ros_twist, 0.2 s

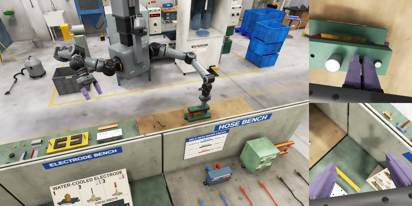R 301 -520 1444, 59 -1 -81, 34 -90 26, 94. L 559 372 985, 0 0 -100, 54 84 0, 8. Base. Camera 1206 -856 2072, -58 53 -62, 69 72 -3

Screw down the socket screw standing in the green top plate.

right_twist: {linear: {x: 0.000, y: 0.000, z: 0.000}, angular: {x: 0.00, y: 0.00, z: 0.00}}
right_gripper: {position: 0.094}
left_twist: {linear: {x: 0.000, y: 0.000, z: 0.000}, angular: {x: 0.03, y: -0.03, z: -1.99}}
left_gripper: {position: 0.000}
cmd_vel: {linear: {x: 0.000, y: 0.000}, angular: {z: 0.00}}
